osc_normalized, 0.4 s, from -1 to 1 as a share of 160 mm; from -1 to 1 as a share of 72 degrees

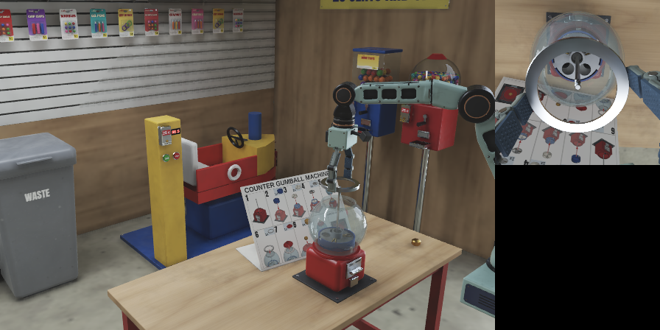R 482 249 1085, 0 1 -100, -31 95 0, 119. Base. Camera -413 1361 1604, 73 -60 -31, -64 -77 0

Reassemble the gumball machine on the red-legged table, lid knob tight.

[0.000, 0.003, -0.275, 0.000, 0.000, 0.000, -0.58, 0.000, 0.000, 0.000]
